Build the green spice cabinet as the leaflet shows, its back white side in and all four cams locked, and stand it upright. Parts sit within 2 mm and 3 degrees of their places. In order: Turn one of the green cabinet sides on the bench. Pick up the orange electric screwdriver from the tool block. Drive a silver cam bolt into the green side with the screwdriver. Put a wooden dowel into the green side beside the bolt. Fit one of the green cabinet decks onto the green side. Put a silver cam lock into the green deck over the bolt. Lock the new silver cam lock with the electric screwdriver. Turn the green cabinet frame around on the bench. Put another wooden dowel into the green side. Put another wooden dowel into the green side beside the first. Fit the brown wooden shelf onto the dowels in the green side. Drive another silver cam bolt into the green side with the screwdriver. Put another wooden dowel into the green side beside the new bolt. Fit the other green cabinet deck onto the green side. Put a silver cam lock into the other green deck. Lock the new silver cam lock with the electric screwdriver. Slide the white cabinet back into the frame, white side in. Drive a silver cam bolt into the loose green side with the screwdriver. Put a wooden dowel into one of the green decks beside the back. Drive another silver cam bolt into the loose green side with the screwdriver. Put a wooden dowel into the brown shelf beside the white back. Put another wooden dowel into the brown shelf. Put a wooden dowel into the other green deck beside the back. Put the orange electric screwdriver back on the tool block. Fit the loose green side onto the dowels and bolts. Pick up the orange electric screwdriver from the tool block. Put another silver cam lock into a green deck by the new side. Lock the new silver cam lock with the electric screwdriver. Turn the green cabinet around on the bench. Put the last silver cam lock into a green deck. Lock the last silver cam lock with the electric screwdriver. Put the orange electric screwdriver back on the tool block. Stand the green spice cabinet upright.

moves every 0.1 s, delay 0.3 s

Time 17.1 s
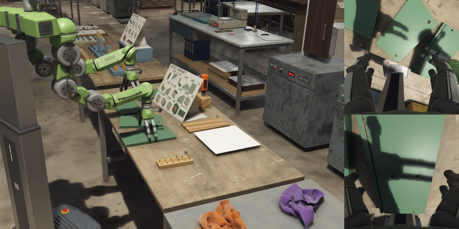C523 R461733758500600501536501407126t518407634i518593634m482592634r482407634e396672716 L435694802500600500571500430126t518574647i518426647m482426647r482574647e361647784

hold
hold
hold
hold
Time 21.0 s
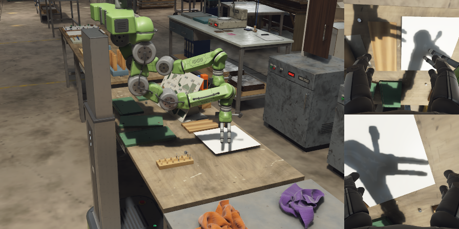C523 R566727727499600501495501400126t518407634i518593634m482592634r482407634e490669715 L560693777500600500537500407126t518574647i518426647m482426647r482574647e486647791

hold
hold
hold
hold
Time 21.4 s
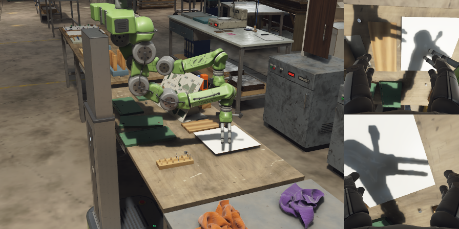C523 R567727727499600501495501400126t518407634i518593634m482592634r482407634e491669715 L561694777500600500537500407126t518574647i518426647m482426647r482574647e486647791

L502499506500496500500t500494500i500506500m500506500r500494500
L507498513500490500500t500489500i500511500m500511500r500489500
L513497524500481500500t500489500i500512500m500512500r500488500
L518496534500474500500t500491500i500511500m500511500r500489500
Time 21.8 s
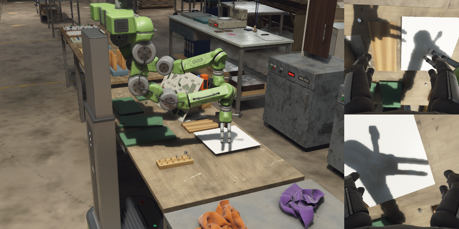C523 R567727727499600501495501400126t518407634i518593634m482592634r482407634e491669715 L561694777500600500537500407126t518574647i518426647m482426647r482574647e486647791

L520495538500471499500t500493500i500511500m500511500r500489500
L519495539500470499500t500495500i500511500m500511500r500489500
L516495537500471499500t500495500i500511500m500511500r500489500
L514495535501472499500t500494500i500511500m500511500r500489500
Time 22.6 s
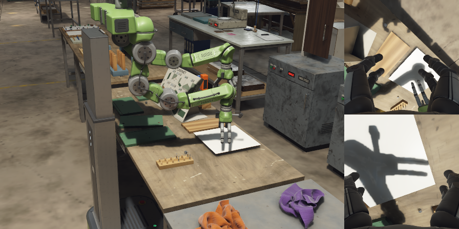C523 R567727727499600501495501400126t518407634i518593634m482592634r482407634e491669715 L575691803500600500589500454086t518554647i518453647m482453647r482547647e498640802

L504496526501480499500t500492500
L502496525501481499500t500498500i500509499m500509499r500492499
L500496524500481499500t500489498i500522495m500522495r500478495
L499496523500481500500t500497499i500503499m500503499r500497499
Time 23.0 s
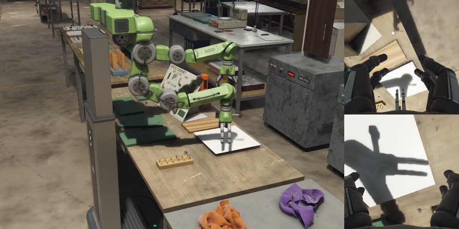C523 R567727727499600501495501400126t518407634i518593634m482592634r482407634e491669715 L579690816499600500599501489066t518543647i518461647m482461647r482539647e503635809

L499496522500481500500t500499500i500493501m500493501r500507501
L497496522500482500500
L496497522500482500500
L495496523501482500500
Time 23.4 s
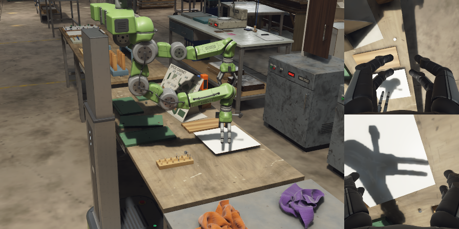C523 R567727727499600501495501400126t518407634i518593634m482592634r482407634e491669715 L581689827500600500598500519042t518534646i518476644m482476644r482524644e504631815

L494496522501482500500
L492496522500481499500
L491496522500481499500
L490496523500481500500
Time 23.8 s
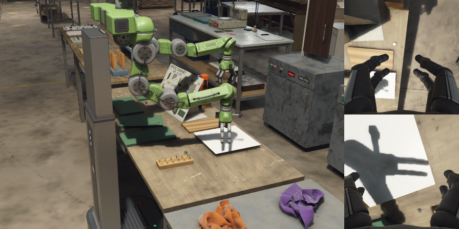C523 R567727727499600501495501400126t518407634i518593634m482592634r482407634e491669715 L580687837499600500589500545057t518537647i518464647m482464647r482537647e505628820

L488496523500480500500
L487496523500480500500
L486497523500479500500
L485495523500479500500
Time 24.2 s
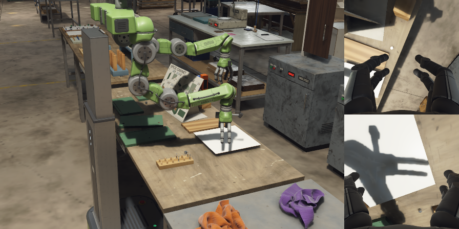C523 R567727727499600501495501400126t518407634i518593634m482592634r482407634e491669715 L578686847500600500572500569057t518537647i518464647m482464647r482537647e503628825

L482496523500478500500
L482496524501478500500
L481496523500479501500
L481495521500480500500
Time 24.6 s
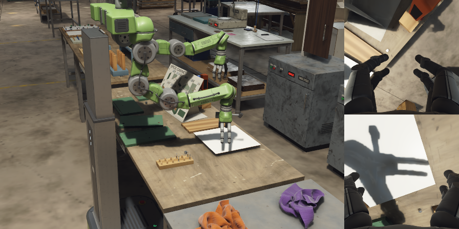C523 R567727727499600501495501400126t518407634i518593634m482592634r482407634e491669715 L573685857500600500547500589057t518537647i518464647m482464647r482537647e500631830

L481496520500480500500
L481497520500481500500
L481496519500482501500
L480496518500482501500
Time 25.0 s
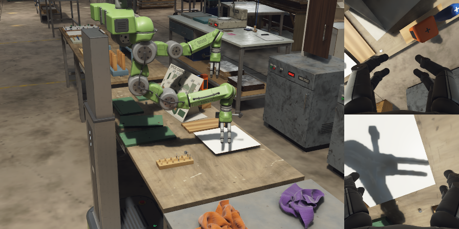C523 R567727727499600501495501400126t518407634i518593634m482592634r482407634e491669715 L565683868500600500516500599057t518537647i518464647m482464647r482537647e496635835

L479496518500481500500
L480496518500482500500
L484497514500486500500
L489498509500490500500
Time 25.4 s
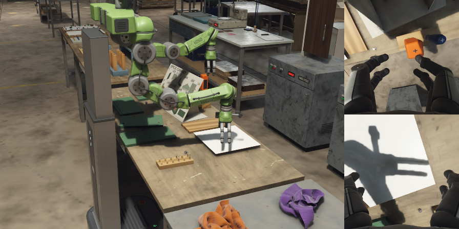C523 R567727727499600501495501400126t518407634i518593634m482592634r482407634e491669715 L558682877500600500486500599057t518537647i518464647m482464647r482537647e492638840

L494498504
L497498500
hold
hold
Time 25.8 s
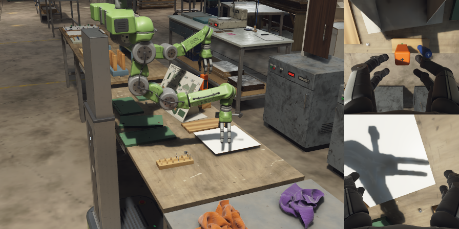C523 R567727727499600501495501400126t518407634i518593634m482592634r482407634e491669715 L551681883500600500465500594057t518537647i518464647m482464647r482537647e488640843

hold
hold
L498498499
L497498498
hold
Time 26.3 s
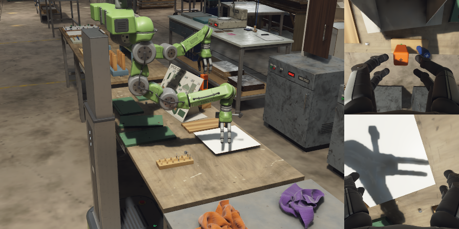C523 R567727727499600501495501400126t518407634i518593634m482592634r482407634e491669715 L551681884500600500464500593057t518537647i518464647m482464647r482537647e488640843

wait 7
R499499499
hold
hold
L498504499
L498511498500499500500
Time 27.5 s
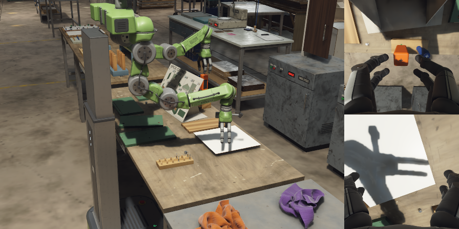C523 R567727727499600501495501400126t518407634i518593634m482592634r482407634e491669715 L550681883500600500464500593057t518537647i518464647m482464647r482537647e488640843

L499520498
L499526498
L499530498
L499532498
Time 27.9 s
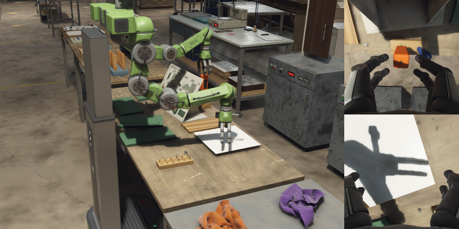C523 R567727727499600501495501400126t518407634i518593634m482592634r482407634e491669715 L550684883500600500463500593057t518537647i518464647m482464647r482537647e488641843

L499532499
L498530499
L498525499
L498520499
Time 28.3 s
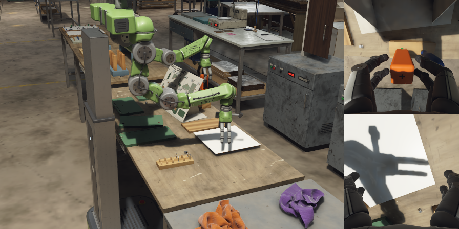C523 R567727727499600501495501400126t518407634i518593634m482592634r482407634e491669715 L550698883499600500463500593057t518537647i518464647m482464647r482537647e487647842

L499513499
L499509499
hold
L498500499
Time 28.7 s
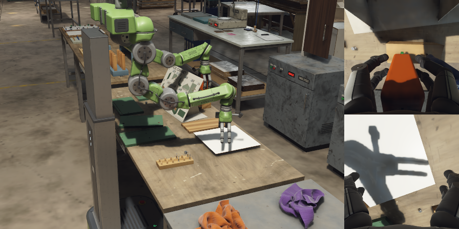C523 R567727727499600501495501400126t518407634i518593634m482592634r482407634e491669715 L550709883499600500463500593057t518537647i518464647m482464647r482537647e486651841

Lt500497500i500503500m500503500r500497500
Lt500495500i500505500m500505500r500495500
Lt500495500i500505500m500505500r500495500
Lt500495500i500505500m500505500r500495500
